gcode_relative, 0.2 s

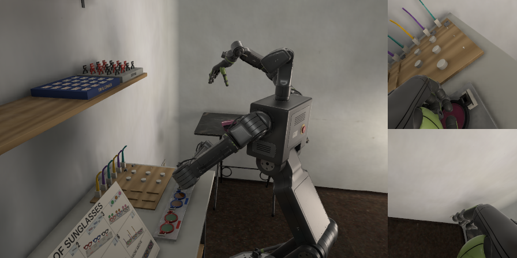R 479 -179 453, 0 0 -100, 100 0 0, 96, tips 15 -12 123, 21 106 124, 4 106 125, -13 107 122, -28 104 102. L 407 179 9, 3 -1 -100, -87 -50 -2, 0, tips 17 -36 101, 19 -59 103, 6 -43 70, -10 -40 62, -21 -40 56. Base. Camera -480 1205 782, 60 -73 -34, -77 -64 1

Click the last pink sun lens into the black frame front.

T1 G91 G1 X1.1 Y0.0 Z-0.5
T2 G91 G1 X0.5 Y-0.2 Z16.9 A0.0 B0.0 C0.0 S4.0
T2 M100 (thumb) -0.6 5.0 2.3
T2 M100 (index) -0.6 -3.6 1.2
T2 M100 (middle) 1.1 0.1 1.0
T2 M100 (ring) -1.0 0.0 1.3
T2 M100 (little) 0.2 -0.6 1.4
